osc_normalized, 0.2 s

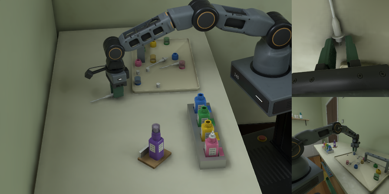R 676 -89 21, 0 0 -100, 0 -100 0, 21. Base. Camera 1086 1373 1082, -27 -76 -58, -93 36 -3

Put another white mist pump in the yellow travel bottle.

[-0.001, 0.003, -0.030, 0.000, 0.000, 0.000, 0.54, 0.000, 0.000, 0.000]
